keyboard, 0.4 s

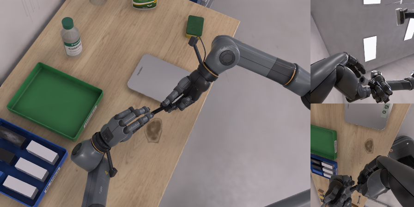R 108 967 479, -77 10 -63, 7 99 8, 7, tips 17 37 123, 25 61 124, 6 61 124, -14 43 57. L 49 971 435, 83 -1 56, -5 100 8, 35, tips 17 -21 123, 26 -72 125, 6 -73 124, -13 -40 66. Camera 1223, 7 89 44, 100 -8 0

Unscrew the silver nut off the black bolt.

R> d1 f3 s1 k39 l25 x7 L> d1 r1 w2 i39 j26 ring 0 0 1
